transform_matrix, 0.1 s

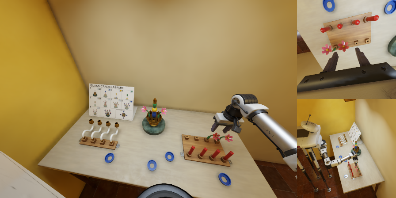R 714 -218 992, 5 2 -100, -25 97 1, 54. Base. Camera 250 32 1483, 73 29 -62, 37 -93 0
matrix: -0.967 -0.250 0.048 0.714 -0.250 0.968 0.020 -0.218 -0.051 0.008 -0.999 0.992; gripper: 0.054
base: 0.000 0.000 0.000

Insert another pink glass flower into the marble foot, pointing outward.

matrix: -0.973 -0.227 0.051 0.714 -0.226 0.974 0.018 -0.229 -0.053 0.006 -0.999 0.974
